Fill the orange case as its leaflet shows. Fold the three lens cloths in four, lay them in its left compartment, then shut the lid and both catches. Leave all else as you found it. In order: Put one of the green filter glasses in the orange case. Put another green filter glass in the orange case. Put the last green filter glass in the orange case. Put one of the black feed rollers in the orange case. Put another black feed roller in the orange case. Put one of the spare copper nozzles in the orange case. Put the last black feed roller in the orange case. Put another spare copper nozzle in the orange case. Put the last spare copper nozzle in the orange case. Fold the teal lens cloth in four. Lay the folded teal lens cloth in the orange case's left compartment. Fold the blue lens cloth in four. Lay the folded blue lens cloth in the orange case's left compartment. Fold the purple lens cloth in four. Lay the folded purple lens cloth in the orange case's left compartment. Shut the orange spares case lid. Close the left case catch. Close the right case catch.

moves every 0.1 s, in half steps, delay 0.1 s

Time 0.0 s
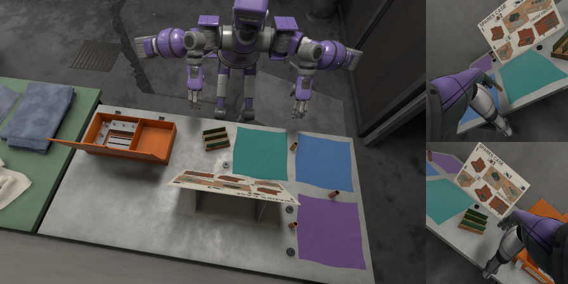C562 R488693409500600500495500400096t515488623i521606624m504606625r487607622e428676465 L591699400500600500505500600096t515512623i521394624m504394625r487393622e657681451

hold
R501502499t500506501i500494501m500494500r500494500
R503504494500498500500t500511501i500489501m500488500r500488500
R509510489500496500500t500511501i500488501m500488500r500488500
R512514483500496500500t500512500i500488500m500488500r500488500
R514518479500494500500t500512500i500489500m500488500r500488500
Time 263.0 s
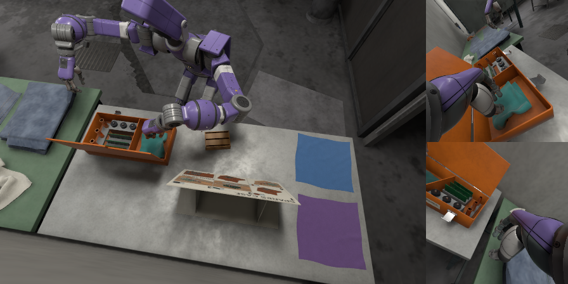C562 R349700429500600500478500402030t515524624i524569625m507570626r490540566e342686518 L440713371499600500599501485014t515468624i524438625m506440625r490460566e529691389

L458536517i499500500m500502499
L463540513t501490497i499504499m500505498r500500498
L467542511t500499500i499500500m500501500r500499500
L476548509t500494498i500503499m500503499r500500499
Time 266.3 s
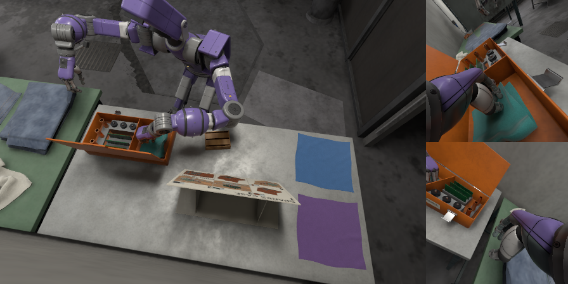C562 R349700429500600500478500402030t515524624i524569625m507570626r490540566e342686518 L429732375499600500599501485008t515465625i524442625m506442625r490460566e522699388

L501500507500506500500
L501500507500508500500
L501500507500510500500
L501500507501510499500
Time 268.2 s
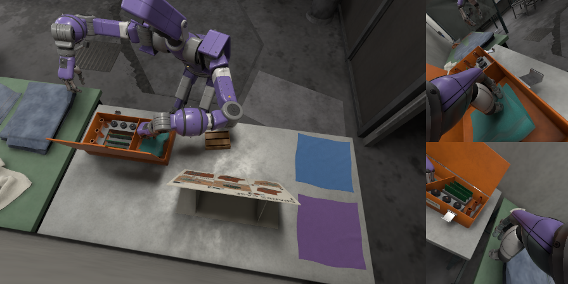C562 R349700429500600500478500402030t515524624i524569625m507570626r490540566e342686518 L430732380500600500595500467008t515465625i524442625m506442625r490460566e521700388

L503498506
L501498507
L502498509
L502498509
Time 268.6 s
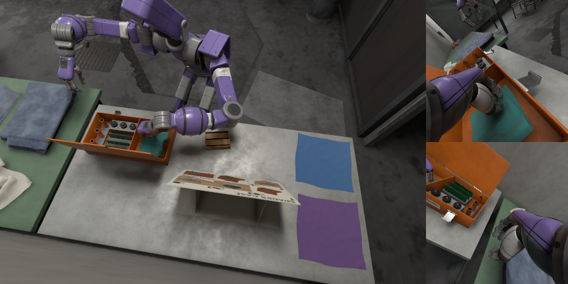C562 R349700429500600500478500402030t515524624i524569625m507570626r490540566e342686518 L430732381500600500594500467008t515465625i524442625m506442625r490460566e522699388

L504500510
L504500510
L504500510
L501500510
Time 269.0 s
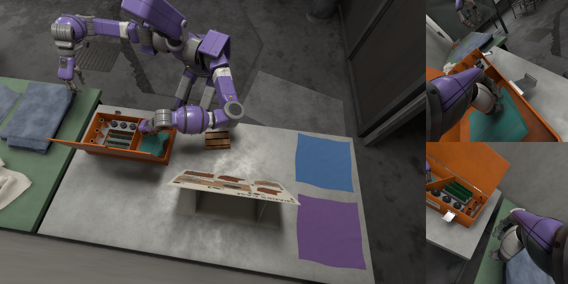C562 R349700429500600500478500402030t515524624i524569625m507570626r490540566e342686518 L431731383500600500595500467008t515465625i524442625m506442625r490460566e523699388

L501500507
L501500507
hold
L500500503
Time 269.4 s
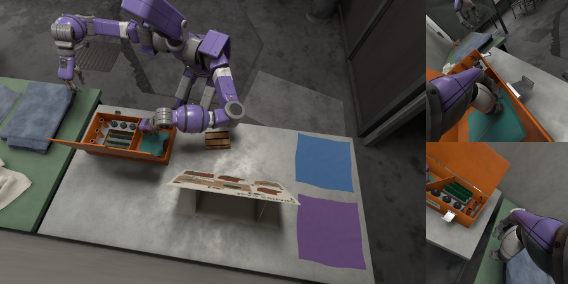C562 R349700429500600500478500402030t515524624i524569625m507570626r490540566e342686518 L431731385500600500595500467008t515465625i524442625m506442625r490460566e524700388

hold
hold
hold
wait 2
R503500497t500494500i500506500m500505500 L503488497
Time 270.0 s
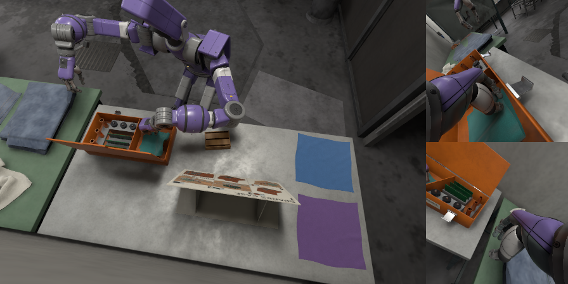C562 R349700429500600500478500402030t515524624i524569625m507570626r490540566e342686518 L431731385500600500595500467008t515465625i524442625m506442625r490460566e524700388

R509500495500502500500t500490500i500510500m500509500 L506474495
R513500491 L509456492500496500500
R516500488500504500500 L510442491500490500500
R520500487500504500500 L510428488500482500500e504460499
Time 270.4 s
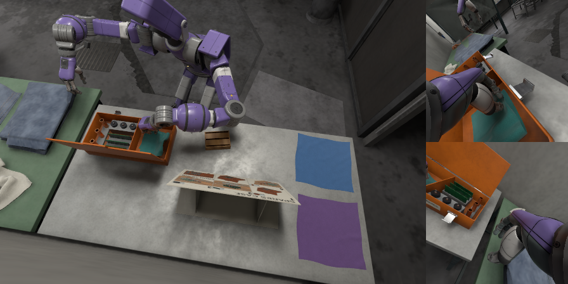C562 R351700428501600500477500403046t515516624i524578626m507578626r490540566e342685517 L432726384500600500595500468008t515465625i524442625m506442625r490460566e524698388

R523500484500504500500 L509426486501474499500e508456500
R525500483500506500500 L509440489501470499500
R523500484500506500500 L506458492500470500500
R523500484500506500500 L503474494499468501500
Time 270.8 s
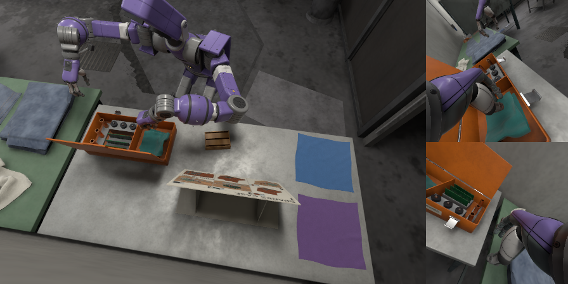C562 R356700425501600500474500404049t515515624i524579625m507579626r490540566e342685512 L435712382500600501599500485008t515465625i524442625m506442625r490460566e525690388

R525500483 L504486496500468500500
R525500483499504501500 L504492496500470500500
R525500483500506500500 L504492496500470500500
R523500484500506500500 L503492497500470500500
